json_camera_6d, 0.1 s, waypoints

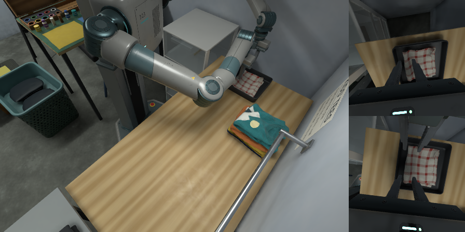R 353 -235 1072, 15 42 89, 75 55 -38, 36. L 430 -304 1119, -7 65 76, 75 54 -39, 36. Base. Camera 1608, 0 -57 -82
{"right": {"position": [0.353, -0.235, 1.072], "rotation": [0.648, -0.724, 0.235, 0.747, 0.546, -0.379], "gripper": 0.036}, "left": {"position": [0.430, -0.304, 1.119], "rotation": [0.659, -0.540, 0.524, 0.748, 0.538, -0.387], "gripper": 0.036}, "base": [0.000, 0.000, 0.000]}

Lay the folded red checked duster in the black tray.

{"right": {"position": [0.351, -0.248, 1.053], "rotation": [0.648, -0.724, 0.235, 0.747, 0.546, -0.379], "gripper": 0.053}, "left": {"position": [0.427, -0.317, 1.102], "rotation": [0.659, -0.540, 0.524, 0.748, 0.539, -0.387], "gripper": 0.053}, "base": [0.000, 0.000, 0.000]}
